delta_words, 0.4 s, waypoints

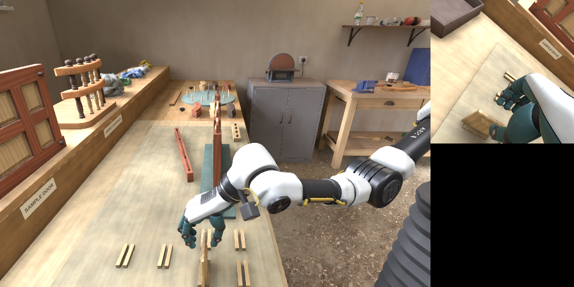R -24 446 398, 0 100 0, -100 0 2, 33, tips 15 23 125, 21 70 125, 4 71 125, -13 71 122, -27 73 109. Base. Camera 598, 0 44 90, 100 -1 0

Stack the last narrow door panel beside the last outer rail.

R right 2 down 38 tipnear 1 close 1t500502500i500498500m500498500r500498500l500499500 B500500500
